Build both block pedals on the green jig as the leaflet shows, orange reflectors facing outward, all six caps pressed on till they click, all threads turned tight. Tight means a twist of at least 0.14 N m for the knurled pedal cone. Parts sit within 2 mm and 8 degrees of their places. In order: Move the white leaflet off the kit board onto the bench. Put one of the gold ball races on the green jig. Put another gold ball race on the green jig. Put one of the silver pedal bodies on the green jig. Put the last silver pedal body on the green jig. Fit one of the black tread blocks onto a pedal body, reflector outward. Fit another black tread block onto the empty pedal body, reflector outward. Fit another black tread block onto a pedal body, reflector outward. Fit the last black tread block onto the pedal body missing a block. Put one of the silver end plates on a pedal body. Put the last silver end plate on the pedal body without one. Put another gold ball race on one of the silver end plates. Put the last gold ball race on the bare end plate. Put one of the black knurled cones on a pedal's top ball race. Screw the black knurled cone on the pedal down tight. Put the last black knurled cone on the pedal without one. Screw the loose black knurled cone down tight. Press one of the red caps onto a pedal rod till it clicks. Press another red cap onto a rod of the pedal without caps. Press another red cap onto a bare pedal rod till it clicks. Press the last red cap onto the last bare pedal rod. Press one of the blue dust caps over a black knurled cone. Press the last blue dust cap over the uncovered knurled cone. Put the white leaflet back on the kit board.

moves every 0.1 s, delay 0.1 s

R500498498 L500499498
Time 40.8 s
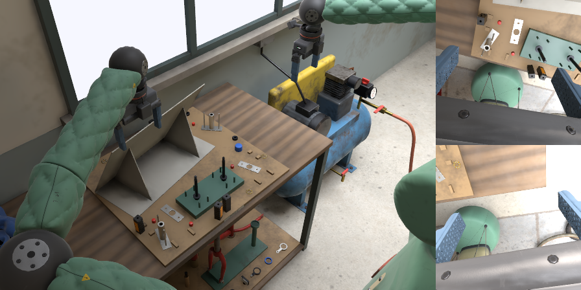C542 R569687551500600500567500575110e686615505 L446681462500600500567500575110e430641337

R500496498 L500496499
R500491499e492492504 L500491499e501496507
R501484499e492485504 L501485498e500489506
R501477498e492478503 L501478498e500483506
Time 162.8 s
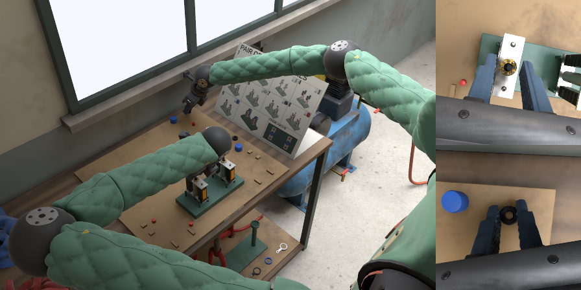C542 R466752588462590523545496589019e597656527 L479726471470589534575500566024e427645350

R513471453506470485500 L491509459498525498500
R511475448505466483500 L489525456498531498500
R510481449504465483500 L492536461500532499500
R510485452503464484500e491490498 L496541465502532500500
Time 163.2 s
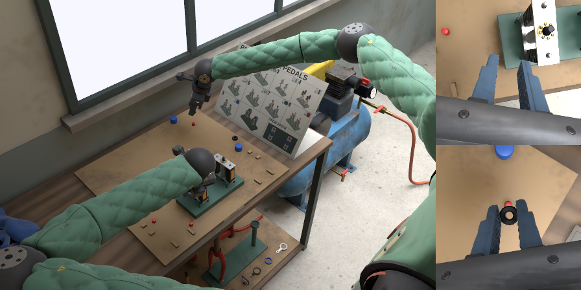C542 R470742570472595517504484599019e601647529 L476733456486591540594500535024e422646333

R509486453501463485500e488491497 L501539474502527501500
R507485452500463486500e486492496 L502534486502519501500
R506485452499463487500 L502524496502512500500
R505487453498462487500 L501510499
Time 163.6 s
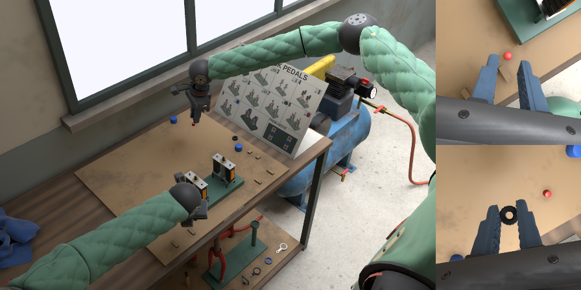C542 R474737551486599508450485585019e602640529 L476749447500589545600500500024e421652319

R504487454497462488500e481500495
R503488452495462489500e479499494
R503489453493463490500e479502494
R503490453492463491500e477503493
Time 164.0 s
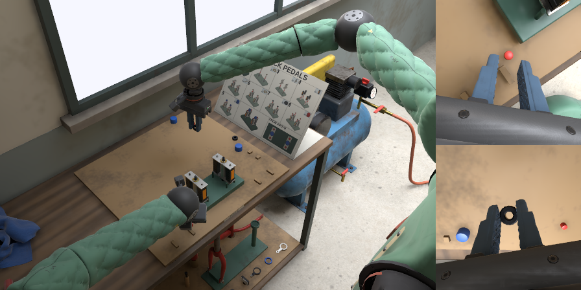C542 R476732529502600498408503539019e597637527 L476750447501589546600500498024e421654318

R503490454491463492500e477504493
R502491453490463493500e477507493
R502490451489463494500e477508493
R504492450487464494500e475510492
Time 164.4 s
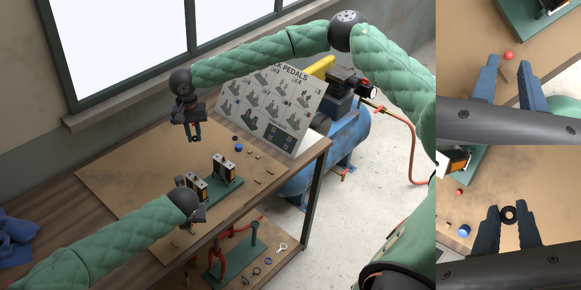C542 R478728509516598490402514484019e590636525 L476750447501589546600500498024e421654318

R504491449486464495500e476512492
R504490448485464496500e477513492
R505492447484466497500e475513491
R505492445483467498500
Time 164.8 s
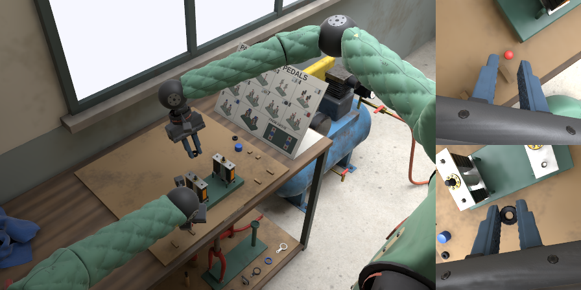C542 R479725490528594483421513440019e585638523 L476750447501589546600500498024e421654318

R505496453485473498500
R503500468489482499500
R503504481493490499500
R502502492497496500500
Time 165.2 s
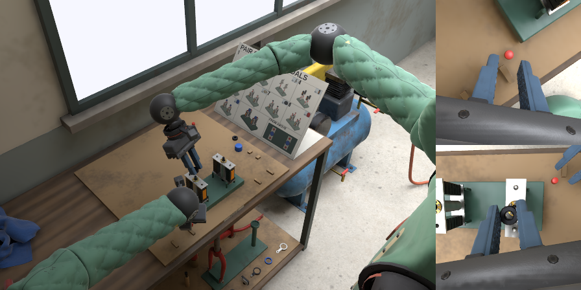C542 R481725472538589477447500415019e579643520 L476750447501589546600500498024e421654318

hold
hold
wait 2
L501499500
R501500501 L501499501
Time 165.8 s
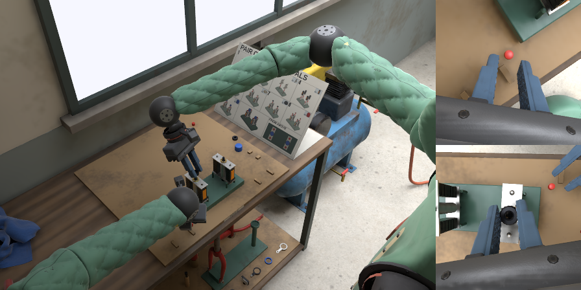C542 R481725472539589476449499414019e578644520 L476750447501589546600500498024e421654318

R502500501 L502499501
hold
hold
hold
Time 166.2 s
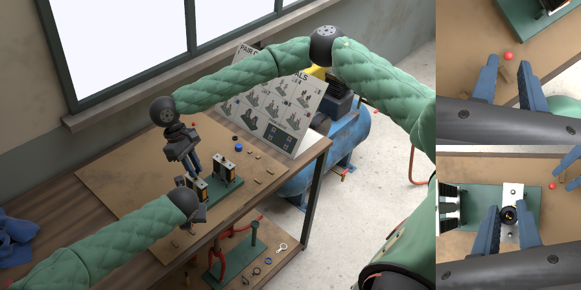C542 R481726472539589476449499414019e578645520 L476751447501589546600500498024e421654319

R499499501
R497499502
R498500502 L501499500
R500501501e491502496
R501503501e491502496
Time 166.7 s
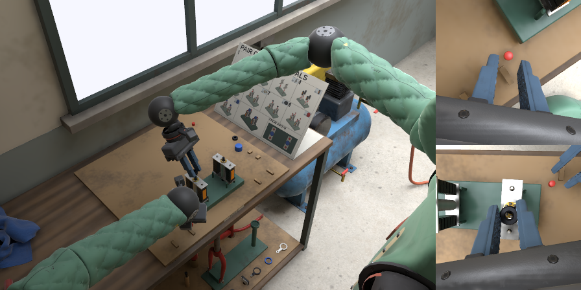C542 R480726473539589476449499414019e577645520 L476751448501589546600500498024e421654319

R500503500501500500500e491506496
R501504500e493510497
R501504500e493509497
Re493508497
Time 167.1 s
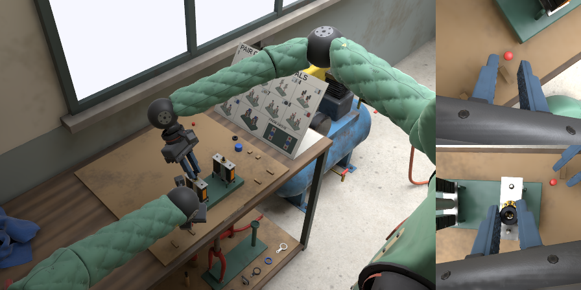C542 R480728473539589477449500414019e576645519 L476750448501589546600500498024e421654319

hold
hold
R501503501
R500502501
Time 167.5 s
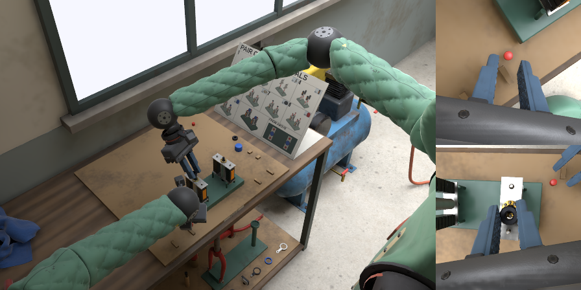C542 R480728473539589477449500414019e576645519 L476751447501589546600500498024e421654319

R500501500
R501501499
R502501498
R503501498
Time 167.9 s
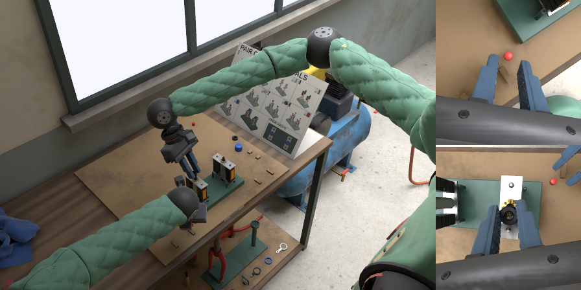C542 R479728473539589477449500414019e576645519 L476751448501589546600500498024e421654319

hold
R503501500
hold
R502501501
R501501501
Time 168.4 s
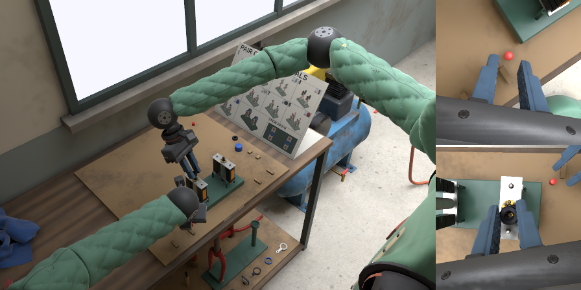C542 R480728473539589477449500414019e576645519 L476751447501589546600500498024e421654319

R500502501
R501502500
R502503499
hold
hold
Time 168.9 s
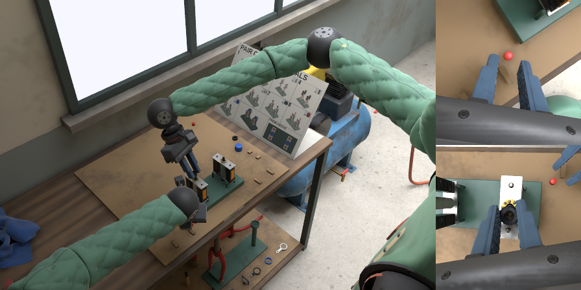C542 R479728473539589477449500414019e576645519 L476751448501589546600500498024e421654319

R501502501
R500502501
R499501500
R500501498
R502501497
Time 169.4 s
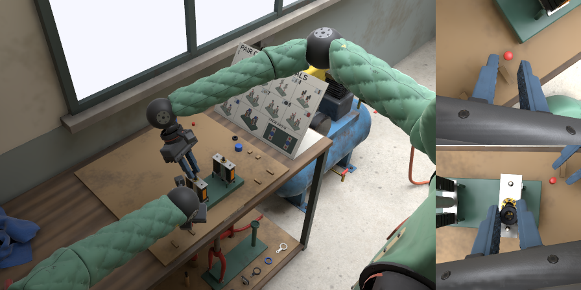C542 R479728473539589477449500414019e576646519 L476751448501589546600500498024e421654319

R504501497
R505501499
R504501501
R503501502
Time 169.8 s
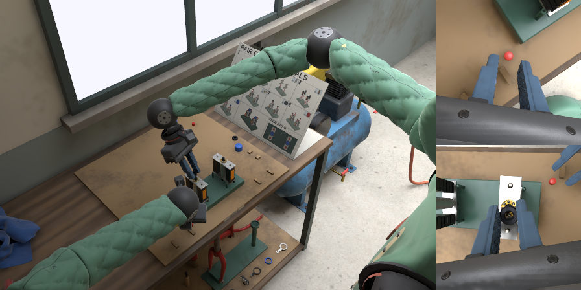C542 R479728473539589477449500414019e576646519 L476751447501589546600500498024e421654319

R501501503
R500501502e492504497
R499502500e492504497
R500502499e492504496
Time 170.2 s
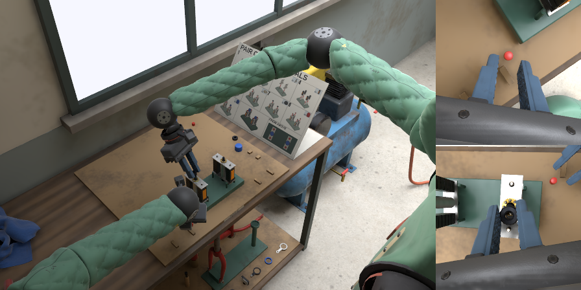C542 R479728473539589477449500414019e576646519 L476750448501589546600500498024e421654319

R502503499
hold
hold
R502499499
R501494500
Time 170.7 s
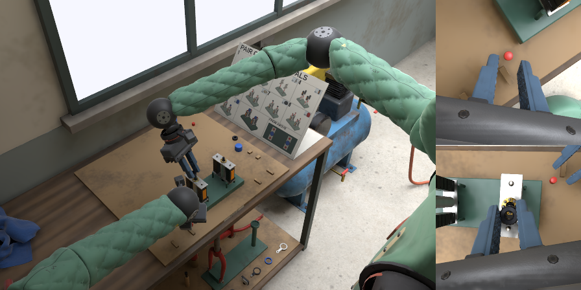C542 R479728473539589477449500414019e576645519 L476751448501589546600500498024e421654319

R501491500
R501491500
hold
hold
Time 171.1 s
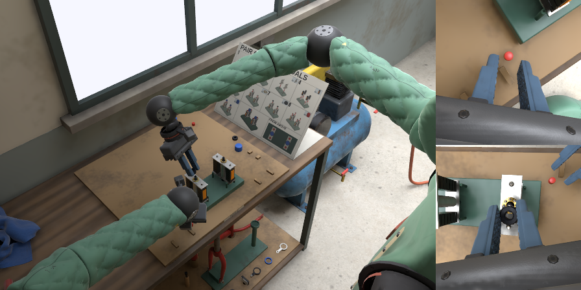C542 R479725473539589477449500414019e576644519 L476750448501589546600500498024e421654319

R501498500
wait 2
R503499499
R504499498499500500500
R504500498
